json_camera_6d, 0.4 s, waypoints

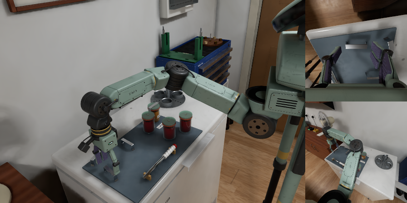R -155 222 823, 6 86 50, -70 -32 64, 78. Base. Camera 659, -6 -87 -50
{"arm": {"position": [-0.155, 0.222, 0.823], "rotation": [-0.710, 0.390, -0.587, -0.702, -0.320, 0.636], "gripper": 0.078}, "base": [0.000, 0.000, 0.000]}

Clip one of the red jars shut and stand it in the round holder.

{"arm": {"position": [-0.153, 0.251, 0.841], "rotation": [-0.709, 0.387, -0.589, -0.702, -0.320, 0.636], "gripper": 0.078}, "base": [0.000, 0.000, 0.000]}
